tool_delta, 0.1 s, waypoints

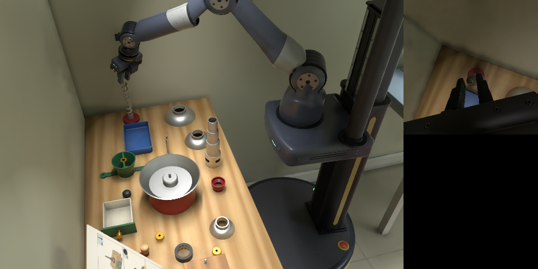R -317 740 1173, -31 92 26, 64 0 77, 23. Camera 942, -2 66 75, 100 3 0

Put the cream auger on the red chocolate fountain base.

R500500500500500500500
